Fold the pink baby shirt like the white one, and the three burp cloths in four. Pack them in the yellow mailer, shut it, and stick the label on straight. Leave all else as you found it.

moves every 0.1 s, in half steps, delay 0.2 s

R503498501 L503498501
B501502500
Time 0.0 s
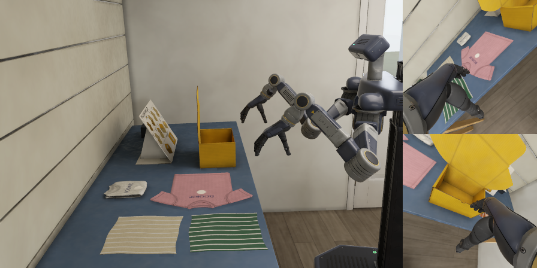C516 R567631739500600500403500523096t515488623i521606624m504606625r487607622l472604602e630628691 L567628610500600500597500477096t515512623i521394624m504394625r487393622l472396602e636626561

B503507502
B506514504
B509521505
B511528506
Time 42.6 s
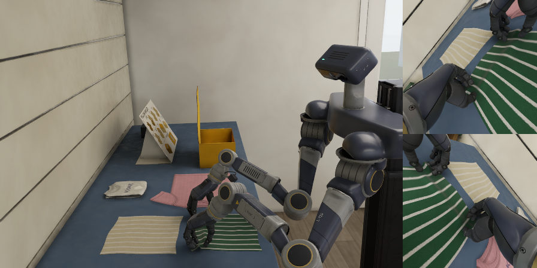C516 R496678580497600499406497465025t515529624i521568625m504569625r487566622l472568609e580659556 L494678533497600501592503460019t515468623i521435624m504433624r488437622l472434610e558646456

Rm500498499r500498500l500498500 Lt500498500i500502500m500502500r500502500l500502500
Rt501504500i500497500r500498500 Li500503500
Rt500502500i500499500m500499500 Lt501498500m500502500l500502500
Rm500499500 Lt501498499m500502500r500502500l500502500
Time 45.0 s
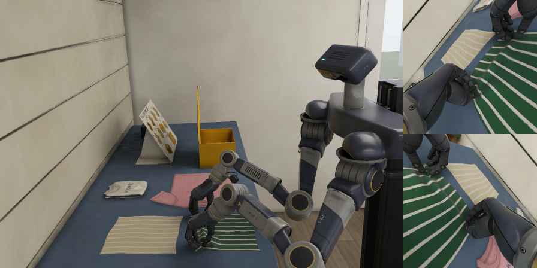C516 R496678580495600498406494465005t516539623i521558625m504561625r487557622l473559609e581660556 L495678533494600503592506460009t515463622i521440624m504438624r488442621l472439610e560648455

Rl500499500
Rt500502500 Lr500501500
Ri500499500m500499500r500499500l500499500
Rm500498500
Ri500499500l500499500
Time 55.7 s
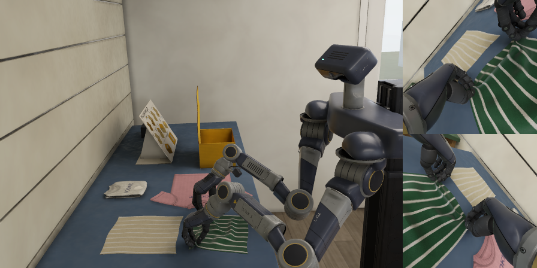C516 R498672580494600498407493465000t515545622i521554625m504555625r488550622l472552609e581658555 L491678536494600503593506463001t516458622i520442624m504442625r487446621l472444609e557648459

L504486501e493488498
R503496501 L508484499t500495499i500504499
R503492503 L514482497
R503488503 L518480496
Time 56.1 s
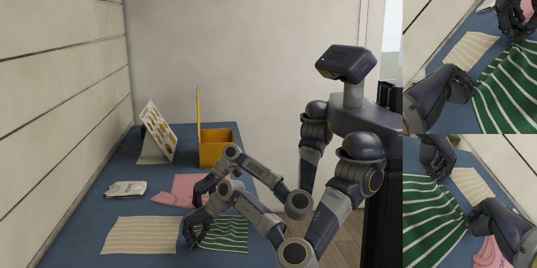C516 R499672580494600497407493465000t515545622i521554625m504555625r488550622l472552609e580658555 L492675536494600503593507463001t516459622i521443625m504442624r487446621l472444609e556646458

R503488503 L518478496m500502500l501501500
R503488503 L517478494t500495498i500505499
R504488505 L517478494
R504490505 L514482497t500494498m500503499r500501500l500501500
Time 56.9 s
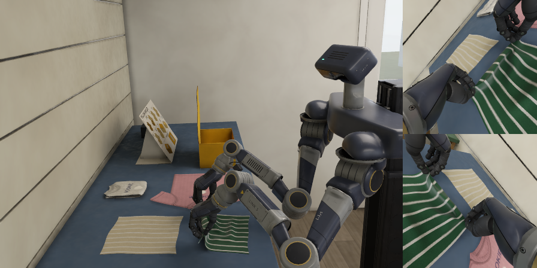C516 R499668580494600497407493465000t515545622i521554625m504555625r488550622l472552609e579657555 L497668534494600503593507463000t516458623i522443625m504443625r487448621l473446609e557645456

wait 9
R507478502 L508480499
R511456502501500497500 L514460497497500499500
R513446502 L516454499497502497500e483470493
R515448501501500497500 L516454499i499506498
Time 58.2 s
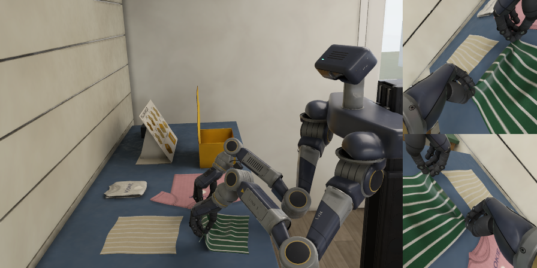C516 R500665580494600498407493465000t516545622i521553625m504555625r488550622l472552609e578656554 L498666534494600503593506464000t516458623i522443625m504443625r487448621l473446609e556644456

R516448503 L516454497499502498500
R513448502501500497500e473466490 L516454497499502498500
R513448502e473462490 L516454499
R516448503501500497500e476464491 L516454499499500496500
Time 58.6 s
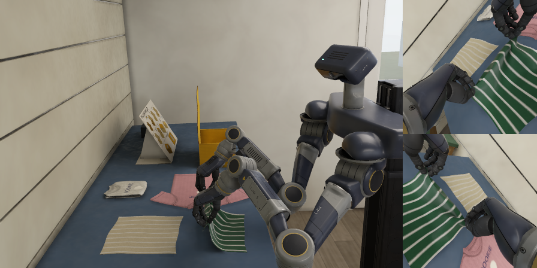C516 R503653580496600499406496465000t516545622i521554625m504555625r488550622l472552609e572649552 L502655533496600502592504462000t516458623i521443625m504443625r487448621l473446609e553637455

R516450503501500497500e478456486 L516456499
R515450501501500497500e482446479 L516456499499502498500
R517450500501500496500e486440477 L518456498499502498500
R517448500e488438479 L518456498497502497500
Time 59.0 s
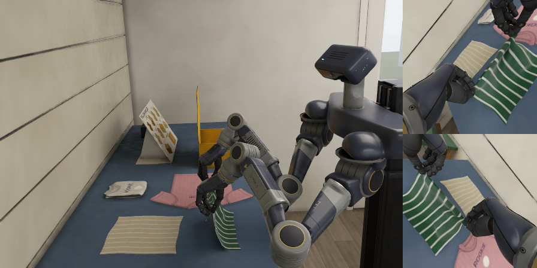C516 R506642581497600500406497465000t516545622i521554625m504555625r488550622l472552609e567639549 L505645533498600501592503461000t516458623i521443625m504444625r487448621l473446609e550631455

R518448502e493438479 L516456499
R516454503501500497500e494442483 L515458499499502498500
R510472503e497464491 L511474501
R505490502 L506492500499500498500
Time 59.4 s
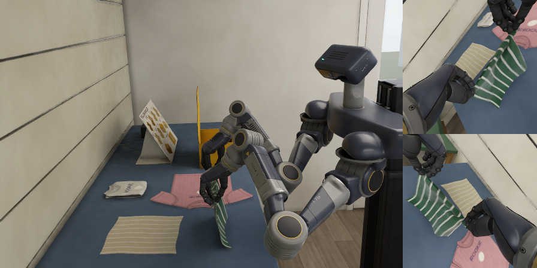C516 R510631580500600500406499465000t516546622i521554625m504556625r488550622l472552609e566626544 L508636532499600500592501460000t516458623i521443625m504444625r487448621l473446609e547625456

hold
hold
hold
hold
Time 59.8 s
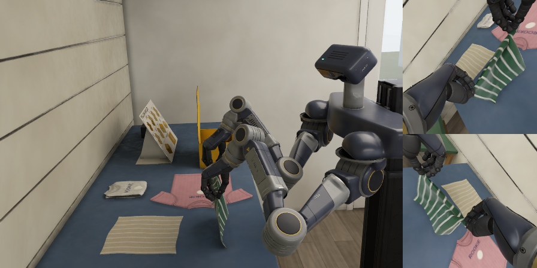C516 R510630581500600500406500465000t515546622i521554625m504556625r488550622l472552609e566624543 L509635532500600500592500460000t516458623i521443625m504444625r487448621l473446609e547624456

hold
hold
hold
hold
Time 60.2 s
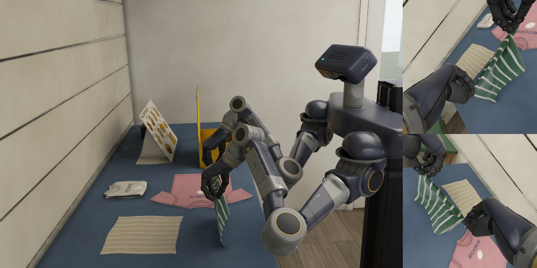C516 R510630580500600500406500465000t515546622i521554625m504556625r488550622l472552609e566624543 L509634532500600500592500460000t516458623i521443625m504444625r487448621l473446609e547624456

hold
hold
hold
hold
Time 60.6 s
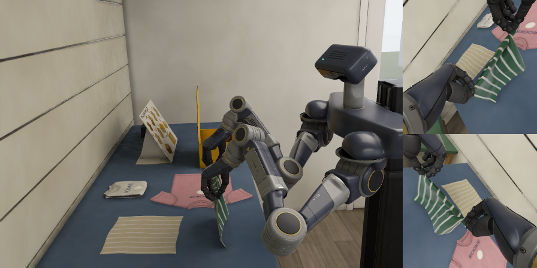C516 R510630580500600500406500465000t515546622i521554625m504556625r488550622l472552609e566624543 L509634532500600500592500460000t516458623i521443625m504444625r487448621l473446609e547624456

hold
hold
hold
hold
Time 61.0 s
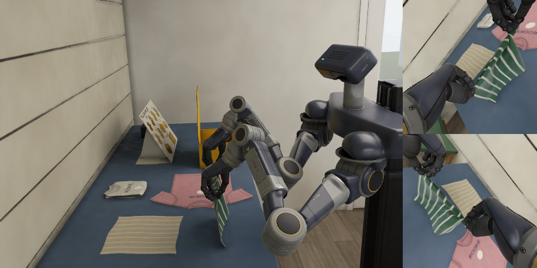C516 R510630580500600500406500465000t515546622i521554625m504556625r488550622l472552609e566624543 L509634532500600500592500460000t516458623i521443625m504444625r487448621l473446609e547624456

hold
hold
hold
hold
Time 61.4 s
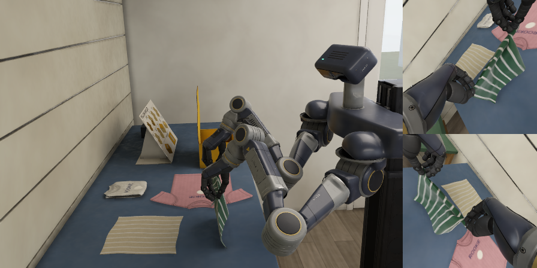C516 R510630580500600500406500465000t515546622i521554625m504556625r488550622l472552609e566624543 L509634532500600500592500460000t516458623i521443625m504444625r487448621l473446609e547624456

hold
hold
hold
hold
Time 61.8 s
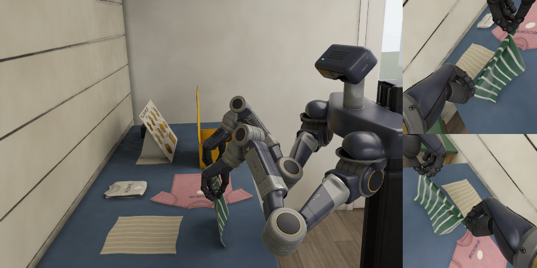C516 R510630580500600500406500465000t515546622i521554625m504556625r488550622l472552609e566624543 L509634532500600500592500460000t516458623i521443625m504444625r487448621l473446609e547624456

hold
R494504502500510500500e508494493 L496494501
R489508504500520500500e523488480 L489488499
R489508504500522500500e528484476 L487486500
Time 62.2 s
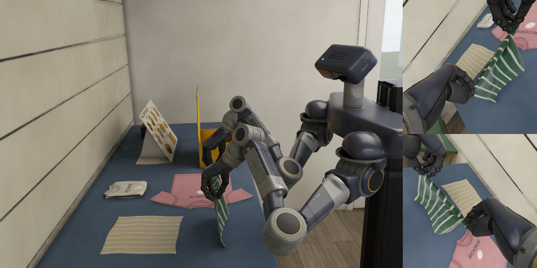C516 R509630581500600500405500468000t515546622i521554625m504556625r488550622l472552609e567624543 L508634532500600500592500460000t516458623i521443625m504444625r487448621l473446609e546624456

R492508503501522502500e526488483 L489488499
R510514503501516502500e528504484 L508502499
R529522505500510500500 L527516499
R539524503 L537522498
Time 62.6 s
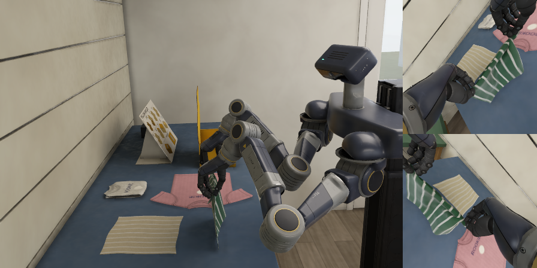C516 R508632581500600500402500482000t515546622i521554625m504556625r488550622l472552609e573622538 L507632532500600500592500460000t516458623i521442625m504444625r487448621l473446609e546623457

R539524503502504499500 L539524497
R539526503503500501500e536512488 L539530497500502500500
R539530503500494500500m501496498e537496483 L537532498
R539532503500490500500e528502490 L537532498498504501500
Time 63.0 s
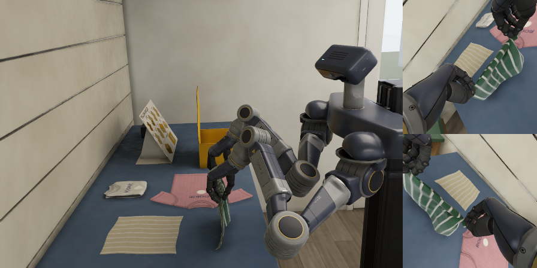C516 R516638581500600500401500484000t515546622i522554625m504556625r488550622l472552609e580626536 L515638532500600500591500459000t516458623i521442625m504444625r487448621l473446609e549627455

R537534504500490500500e524516496 L538534500498506501500
R537534504500490500500e523522499 L538534500
R539532503502490499500e523524500 L538532500500504500500
R539532503502492499500e527524499 L538532500500504500500
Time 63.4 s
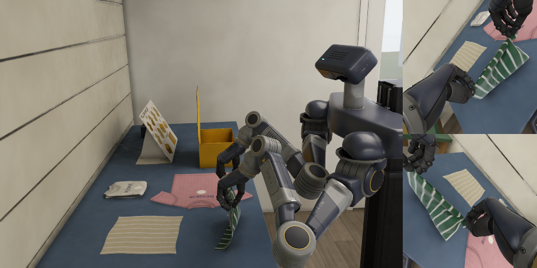C516 R524645580500600499403500477000t516546622i522554625m504556625r488550622l472552609e586628534 L523645531500600500590500457000t516458623i521442625m504444625r487448621l473446609e553633452

R539532502500492500500 L538532500500504500500
R539532502500490500500 L538534500499506498500
R539532502500490500500 L538534500e527522486
R539532502500490500500 L538534500500504500500
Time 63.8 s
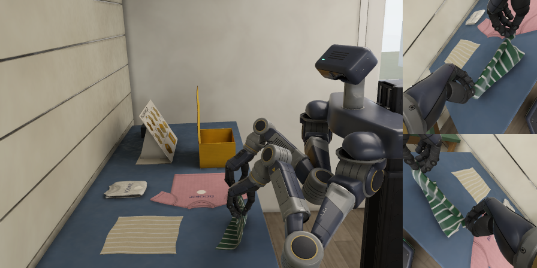C516 R532652580500600500404500471000t516546622i522554625m504556625r488550622l472552609e593633534 L531652531500600500588500453000t516458623i521442625m504444625r487448621l473446609e558639450

R535530503500490500500 L536530500500506500500
R522520503 L523518500
hold
R503500503 L503502501
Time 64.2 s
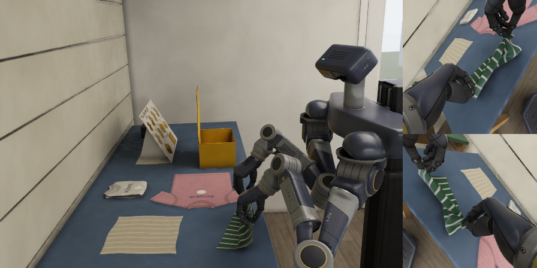C516 R539658580500600500406500465000t516546622i522554625m504556625r488550622l472552609e599637535 L537658531500600500587500451000t516458623i521442625m504444625r487448621l473446609e563643448

hold
hold
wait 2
R518506490503504490500 L503506490496504495500
R536514477507510478500 L502514482492508488500
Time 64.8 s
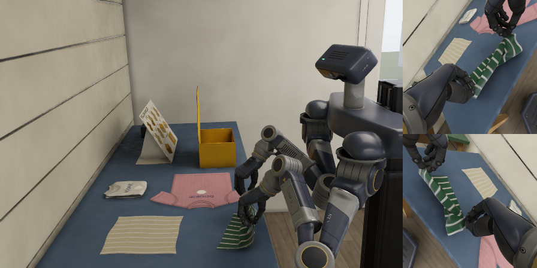C516 R539658580500600500406500465000t516546622i522554625m504556625r488550622l472552609e599638535 L537658531500600500587500451000t516458623i521442625m504444625r487448621l473446609e563643448

R545516470508512474500 L504516480488510485500
R545516470508512474500 L504516480488512485500
R543516470508512474500 L504516480490512484500
R538516474507510477500e544496500 L500514481491510486500
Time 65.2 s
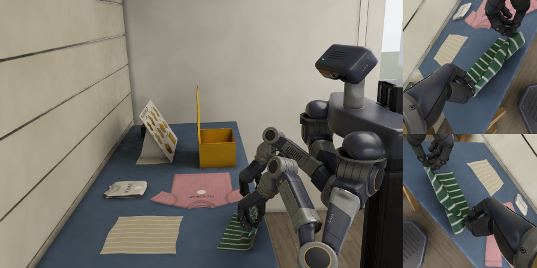C516 R547661575516599504405516472000t516546622i521554625m504556625r488550622l472552609e611639535 L538661527509599494583489446000t516458623i521442625m504444625r487448621l473446609e565642446

R513510489502504493500 L489508491499506498500
R487502506498498511500 L478502503508502512500
R477500512495496521500 L474502511512500517500
R475502513493496523500t500495502i500498500m499499501r500497500l500497500 L474504511512500517500
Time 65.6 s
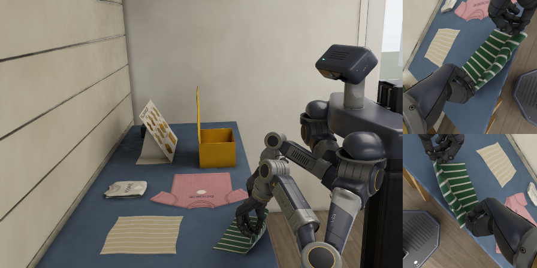C516 R552664571527596506406528478000t515546622i521554625m505554624r488550622l472552609e617638535 L537664524515598489579482442000t516458623i521443625m504444625r487448621l473446609e566642445

R476508510493496523500t500497502i500496500m499497501 L476506510513500519500e535524492
R478512510493496523500t500498502r500501500l501501500 L477510508513500519500
R481514511493494523500t501500500i499498499m501500500 L479516507513500519500
R481518511493494522500t501503499i499497499m500499499 L482520508512500517500
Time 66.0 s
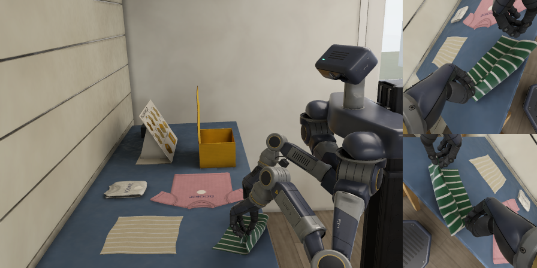C516 R546665573511599502404511475000t514543623i521554626m504553625r487548622l472550609e617642537 L531665526502600499580498441000t516458623i521443625m504444625r487448621l473446609e572647444

R486520509494496519500l500501500 L486518507512500515500
L493510504
R501502502499500504500
hold
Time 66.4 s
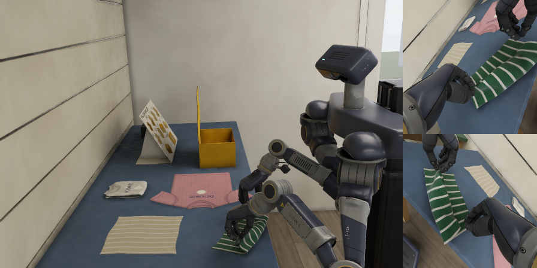C516 R541669575494600498405494471000t514543623i521553626m504552625r487551622l473553609e621648541 L526669528489599508580514441000t516458623i521443625m504444625r487448621l473446609e584655444

hold
hold
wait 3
R497486510501494497500 L499488503
R493474515501488497500t501494501i500505500m500507501r499508501l498508502 L495476504501500502500
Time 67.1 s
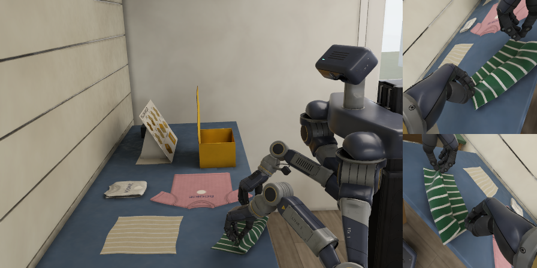C516 R541669574493600498405493471000t514543623i521553626m504551625r487551622l473553609e622648541 L526669528489599509580514441000t515458623i521443625m504444625r487448621l473446609e584655444

R489470518501488496500t501480502i500516501m500516502r499519501l498521502 L493474504
R489470518501488496500t501471502i501524501m501525501r500529500l499525501 L496474506501500502500
R491468518502486495500t500475500i500524500m501519500r501521499l502523498 L496472506
R493470517502486495500i500516499m500515499r501511499l502513498e421466491 L496472506501500502500
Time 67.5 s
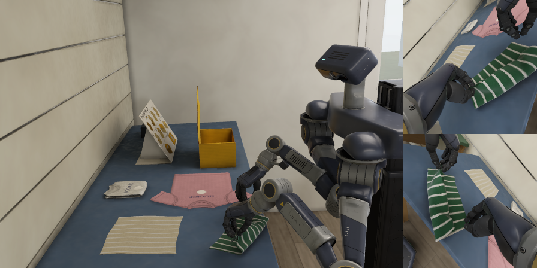C516 R539664577496600498407496464016t515531625i521562626m503562626r486563623l470566611e605648540 L524665528488599509579515441000t515458623i521443625m504444625r487448621l473446609e580653444

R491470518501486496500m500508499r500506499l501507499e425448484 L495472504
R491470518501488497500r500504500e433446489 L497474503503500501500
R496482512m500502500l500501500e463466496 L499484503
R499494504500498500500
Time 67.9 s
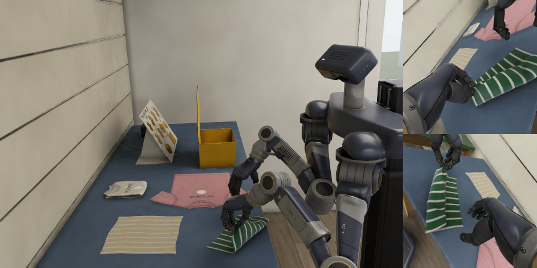C516 R537657581500600500411499454054t515512624i521582626m504581625r487581621l472585610e589639537 L523659529487599510579516441000t515458623i521443625m504444625r487448621l473446609e575650444

R503498501
hold
hold
R496516495500514500500t500497500i500503500m500503500r500503500l500503500e534494488
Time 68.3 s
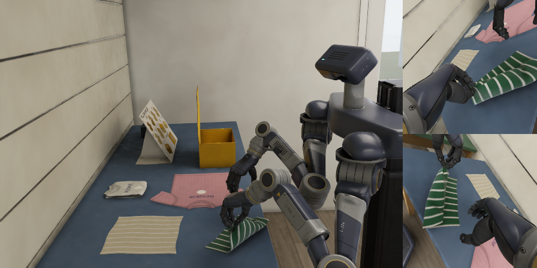C516 R536656582500600500412500452056t515511624i521583626m504582625r487583622l472585610e587637537 L523658529487599510579517441000t515458623i521443625m504444625r487448621l473446609e575650444

R494530489500526500500e571488478
R495534485500532500500e583498484
R495534487501532502500e583512495
R494536487501532502500e581516502
